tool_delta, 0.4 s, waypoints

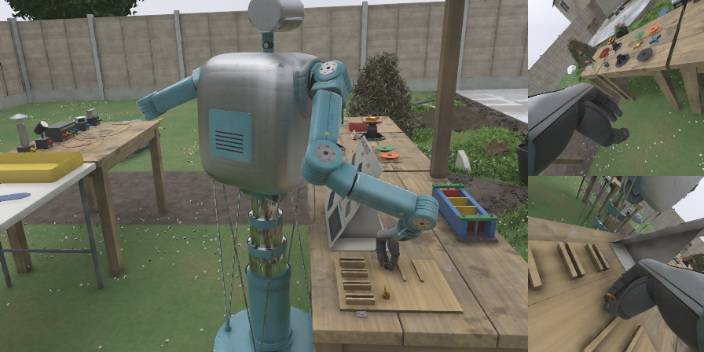R 322 640 1063, 0 100 0, -38 0 92, 12, tips 15 31 125, 21 58 127, 4 57 126. L -198 387 1937, -1 100 0, -63 -1 -78, 24, tips 15 -27 124, 21 -66 125, 4 -66 125. Base. Camera 655, -1 32 95, 100 4 0

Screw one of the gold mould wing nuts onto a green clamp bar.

R501499502500500500488t501516496i499491497m500495498 L500500500500500500501t500500500i500500500m500500500 B500500500
